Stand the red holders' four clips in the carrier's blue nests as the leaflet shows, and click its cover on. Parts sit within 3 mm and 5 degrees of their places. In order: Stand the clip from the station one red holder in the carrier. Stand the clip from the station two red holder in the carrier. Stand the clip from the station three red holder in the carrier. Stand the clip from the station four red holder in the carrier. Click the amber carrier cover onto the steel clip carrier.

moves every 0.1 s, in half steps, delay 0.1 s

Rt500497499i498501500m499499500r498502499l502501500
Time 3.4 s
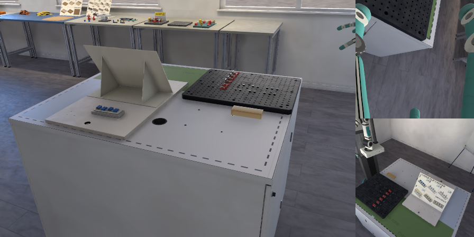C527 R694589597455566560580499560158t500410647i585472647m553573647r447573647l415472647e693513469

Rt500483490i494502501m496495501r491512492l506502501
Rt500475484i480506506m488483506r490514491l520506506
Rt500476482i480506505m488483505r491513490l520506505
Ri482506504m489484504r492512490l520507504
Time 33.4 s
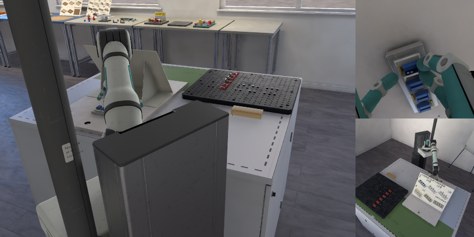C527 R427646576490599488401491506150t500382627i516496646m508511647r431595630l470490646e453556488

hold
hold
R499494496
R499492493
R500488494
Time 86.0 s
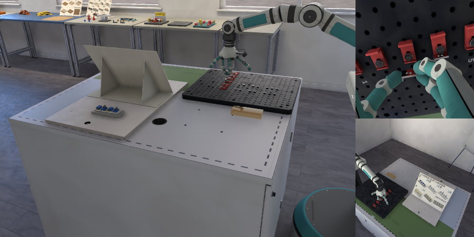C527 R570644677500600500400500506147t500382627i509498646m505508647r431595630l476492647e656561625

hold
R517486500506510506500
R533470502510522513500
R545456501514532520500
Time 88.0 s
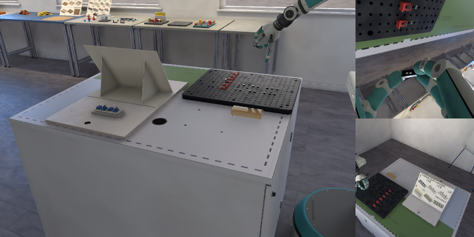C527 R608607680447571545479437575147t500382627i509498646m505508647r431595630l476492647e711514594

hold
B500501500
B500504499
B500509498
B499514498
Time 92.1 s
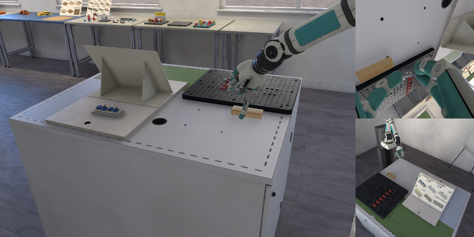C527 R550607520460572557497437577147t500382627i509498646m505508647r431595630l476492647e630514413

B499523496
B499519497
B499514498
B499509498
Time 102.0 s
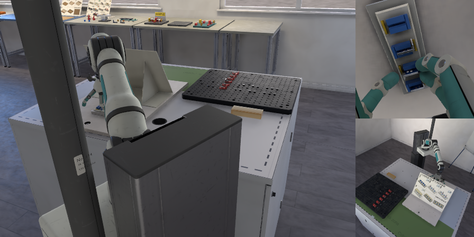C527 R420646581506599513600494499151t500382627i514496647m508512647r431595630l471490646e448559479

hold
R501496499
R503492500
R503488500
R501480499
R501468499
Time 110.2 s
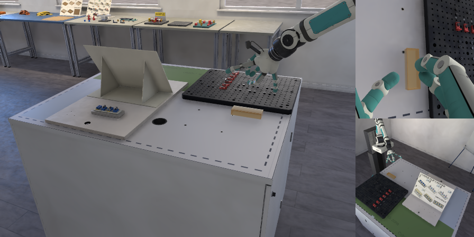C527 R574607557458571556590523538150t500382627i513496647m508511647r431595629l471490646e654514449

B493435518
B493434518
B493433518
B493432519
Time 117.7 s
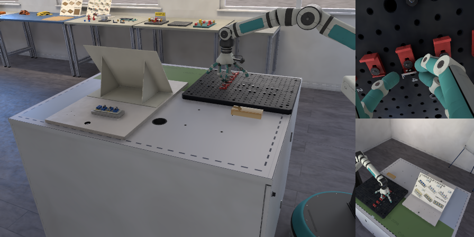C527 R565650666500600500400500505150t500382627i513496647m508511647r431595629l471490646e649562614

R501500499
hold
hold
Ri496501500m498497500l506502500
hold
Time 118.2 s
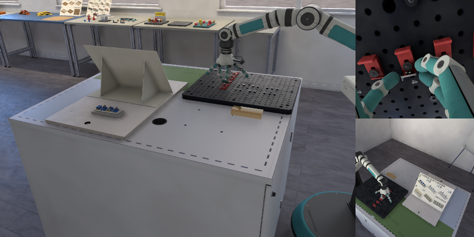C527 R565651666500600500400500505150t500382627i513496647m508511647r431595629l471490646e649562614

hold
hold
hold
Rl501501500
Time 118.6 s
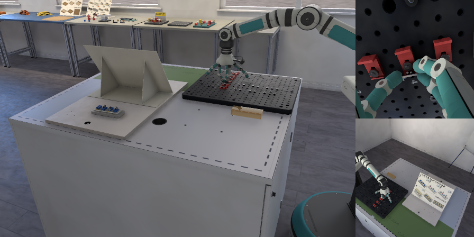C527 R565651666500600500400500505148t500382627i510496647m506509647r431595629l476492647e649562614

Ri499501499
Ri498502499l502502500
Ri498502498m500499499
Rm499498498l503501499
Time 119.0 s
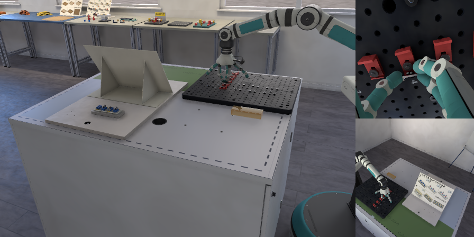C527 R565651666500600500400500505148t500382627i510497647m506509647r431595629l476493647e649562614

Ri498502498m499497498
Rm499496498l504500498
Ri498501500m499496499l504499498
R503494497m499496499l504499497
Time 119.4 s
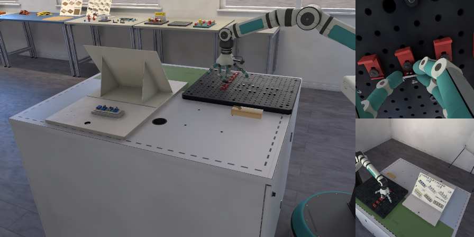C527 R565651666500600500400500505148t500382627i510497646m506508646r431595629l477493647e649562614

R503492497
R501488499
R501484499
R503480500
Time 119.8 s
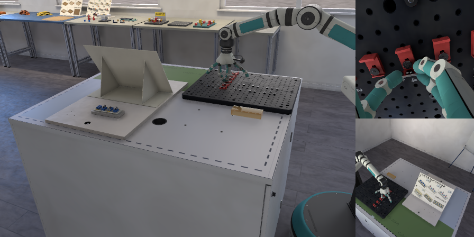C527 R565649665500600500400500505148t500382627i510497647m506508647r431595629l478491645e649561614

R503478500
R501476499
R501478499
R501486499
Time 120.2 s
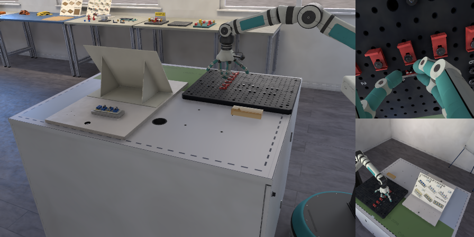C527 R565645665500600500400500505148t500382627i510497647m506508647r431595629l478491645e650560613

hold
hold
hold
R505488479500512503500
R509478455498522507500
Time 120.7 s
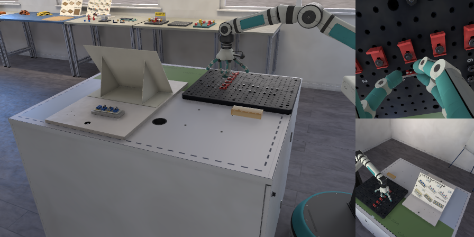C527 R565644665500600500400500506148t500382627i510497647m506508647r431595629l478491645e650560613

R514468437496530510500
R515466427494538511500
R512460415493544513500
R515456407490546515500
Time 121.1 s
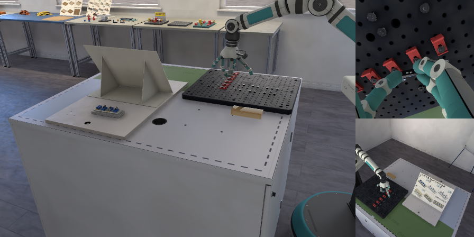C527 R567637651492600498405493531148t500382627i510497647m506508647r431595629l478491645e656546606

R517454403488548517500
R517454403487548515500
R515456401484548513500
R515456404481548512500
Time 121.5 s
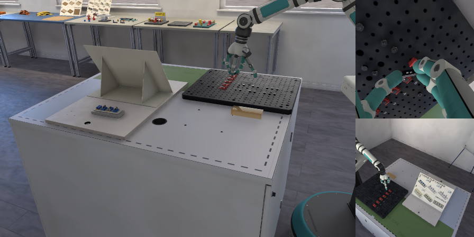C527 R569628629478598496425486564148t500382627i510497647m506508647r431595629l478491645e668531595

R515454404481548512500
R517454403481546512500
R517456403479546512500
R515456404477546514500
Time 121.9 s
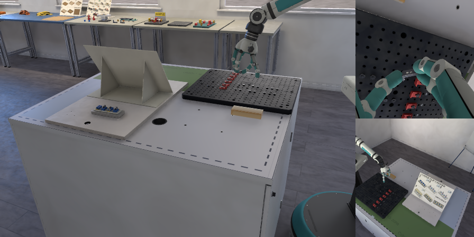C527 R572618607467594493454491588148t500382627i510497647m506508647r431595629l478491645e681521584

R515456404476546512500
R515454404474544511500
R515456404472544511500
R515456404470544512500
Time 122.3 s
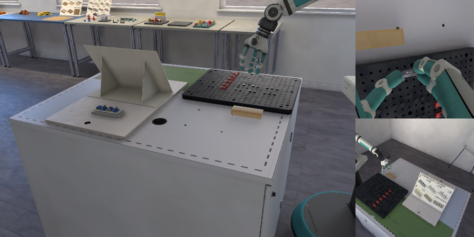C527 R575608586455589490488505599148t500382627i510497647m506508647r431595629l478491645e695515577

R517456405469542511500
R518456404469540511500
R518456404467540509500
R517456405466540508500
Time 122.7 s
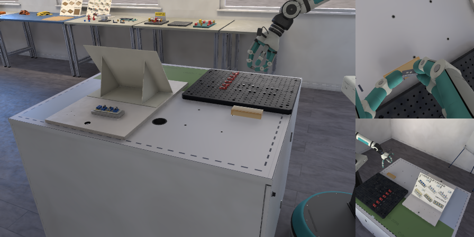C527 R578599564444582487518528594148t500382627i510497647m506508647r431595629l478491645e707513572

R514458411467536509500
R512462418469532508500
R511466431470528507500
R511474445476522507500
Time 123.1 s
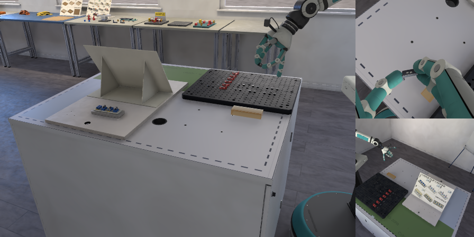C527 R580590545435574484539550577148t500382627i510497647m506508647r431595629l478491645e716513572

R507484470486512503500
hold
hold
hold
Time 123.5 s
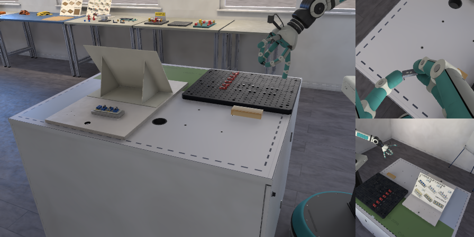C527 R581587539432572483544557569148t500382627i510497647m506508647r431595629l478491645e718513572

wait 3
R501498504
hold
hold
R503500503
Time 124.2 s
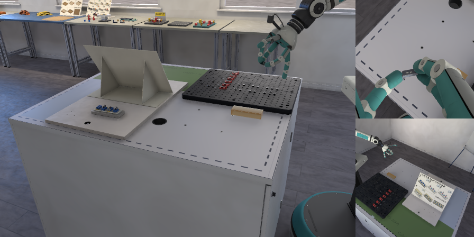C527 R581587539433572483544557569148t500382627i510497647m506508647r431595629l478491645e718513572

hold
hold
B500503498
B500507496
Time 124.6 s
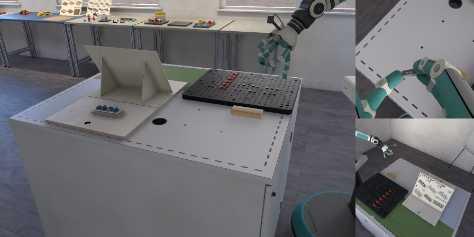C527 R581588539433572483544557569148t500382627i510497647m506508647r431595629l478491645e718513572

B500511494
B500514493
B499517491
R501498501 B499520489
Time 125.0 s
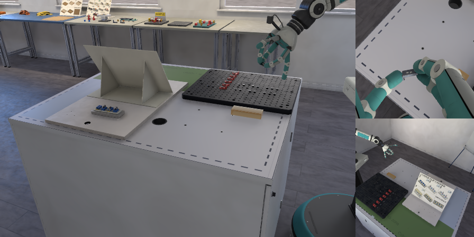C527 R580588537432572484545557568148t500382627i510497647m506508647r431595629l478491645e718513568

B500523487
B500527485
B499530483
B499533482
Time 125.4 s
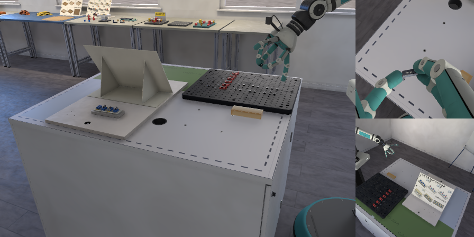C527 R577588533432572487548557566148t500382627i510497647m506508647r431595629l478491645e716513559

B500536480
B500539478
B500541477
B500544476
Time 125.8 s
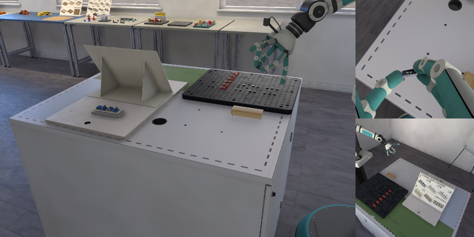C527 R574588527431572492552557563148t500382627i510497647m506508647r431595629l478491645e714513544

B500547474
B499549473
B499552471
B500554470
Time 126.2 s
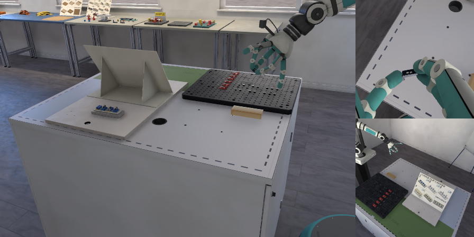C527 R568588519431572497557557559148t500382627i510497647m506508647r431595629l478491645e710513526

B500556469
B500557468
B500559467
B500561466
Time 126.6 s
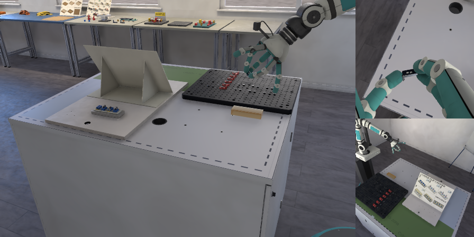C527 R561588510431572504562557553148t500382627i510497647m506508647r431595629l478491645e702513504

B500562466
B500563465
B501565464
B501566463
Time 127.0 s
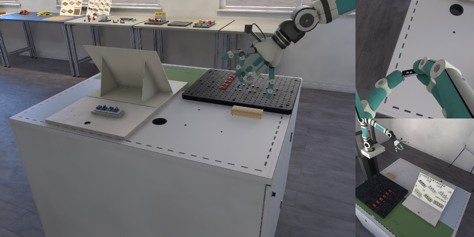C527 R552587501431572511568557546148t500382627i510497647m506508647r431595629l478491645e692513480

B500566463
B500566463
B500567463
B500567463
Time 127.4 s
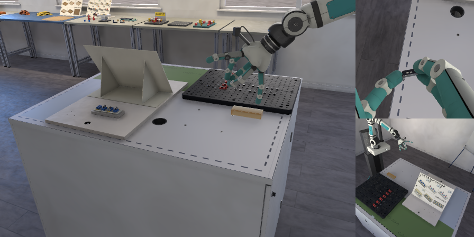C527 R541587493433572519572557538148t500382627i510497647m506508647r431595629l478491645e678513456

B501567463
B501567463
B500566463
B500566464
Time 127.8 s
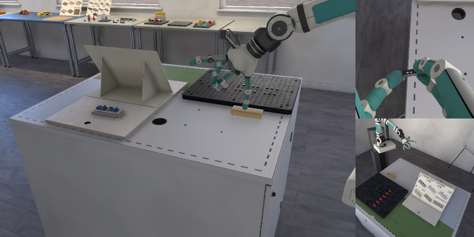C527 R529588486436572527576557530148t500382627i510497647m506508647r431595629l478491645e661513434

B500565464
B500564464
B500563465
B500562466
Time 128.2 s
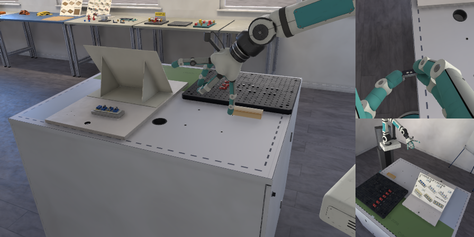C527 R517588481439572534579557521148t500382627i510497647m506508647r431595629l478491645e643513414

B500561466
B500559467
B500557468
B500555469
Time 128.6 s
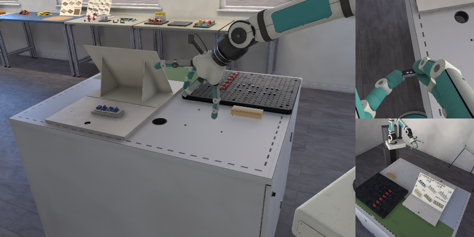C527 R506588477443572540581557513148t500382627i510497647m506508647r431595629l478491645e623513398

B500553470
B500551472
B500549473
B500547474
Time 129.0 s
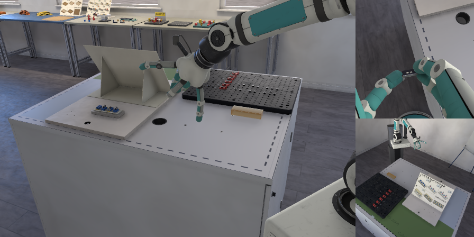C527 R495588475447572545582557506148t500382627i510497647m506508647r431595629l478491645e605513385

B500544476
B500541478
B499538479
B499535480
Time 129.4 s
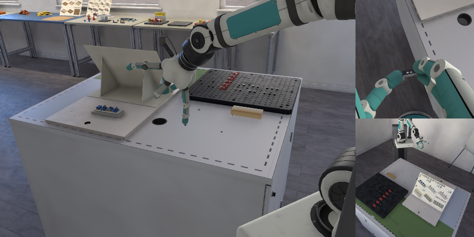C527 R487588474450572548582557500148t500382627i510497647m506508647r431595629l478491645e589513376

B500532482
B500529484
B500526486
B499523487
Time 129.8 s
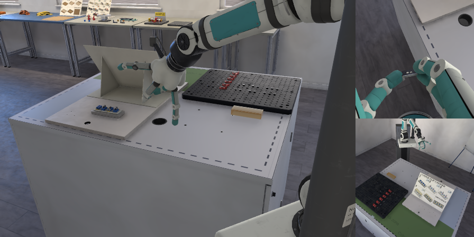C527 R480588473453572551582557495148t500382627i510497647m506508647r431595629l478491645e577513370

B499519489
B500516491
B500513493
B500510495
